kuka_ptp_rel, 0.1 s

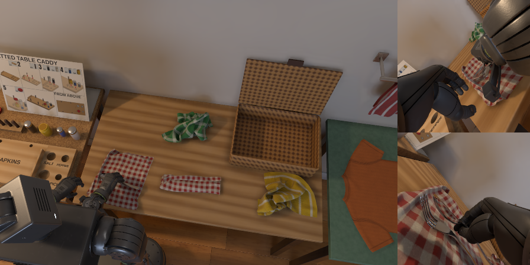R joints -12 3 -53 102 -74 -71 68, 370 -13 23, 48 -27 -83, 85 -8 52, 0, tips 12 40 102, 20 39 104, 3 41 105, -10 39 102, -24 40 92. L joints 17 63 -86 144 -31 -62 78, 281 121 76, 25 -11 -96, -88 39 -27, 29, tips 13 -18 104, 18 -60 105, 3 -60 106, -10 -60 103, -23 -62 92. Torso joints 764. Base. Camera -51 -435 1420, 45 6 -89, 15 -99 1

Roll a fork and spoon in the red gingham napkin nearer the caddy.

R: SET_thumb({thumb_x -0.1, thumb_y -1.4, thumb_z 0.1})
R: SET_index({index_x 0.3, index_y 1.3, index_z 0.3})
R: SET_middle({middle_x 0.1, middle_y 1.0, middle_z 0.1})
L: GRIP(28.8)
